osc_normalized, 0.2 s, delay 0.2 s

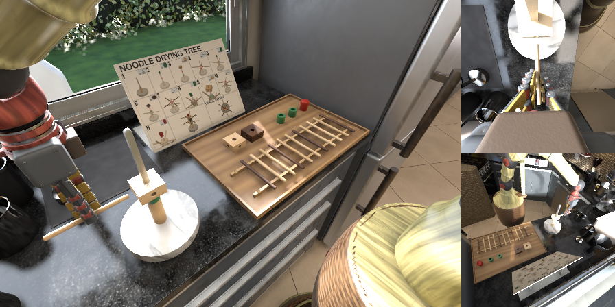R 477 477 170, 0 0 -100, -100 -6 -1, 9. Camera 115 404 536, 61 -43 -67, -58 -81 -1

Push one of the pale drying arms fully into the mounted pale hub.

[0.002, 0.003, -0.002, 0.000, 0.000, 0.000, 1.00]
